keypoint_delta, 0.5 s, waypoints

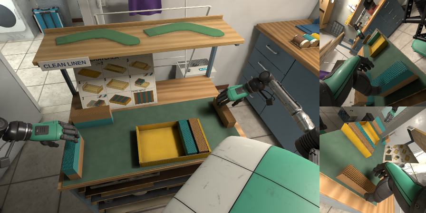R 352 688 636, -12 96 23, -98 -8 -20, 64, tips 15 7 125, 21 86 125, 4 86 126, -13 87 122, -28 89 109. L -365 621 372, 11 96 26, -96 16 -21, 64, tips 15 -7 125, 21 -86 125, 4 -86 125, -13 -87 122, -27 -89 109. Base. Camera 1643, 0 74 67, 100 -1 0

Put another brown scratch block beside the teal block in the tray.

R496521501498498500512502503t500504500i500495500m500495500r500495500l500494500 L500500500t500500500i500500500m500500500r500500500l499500501
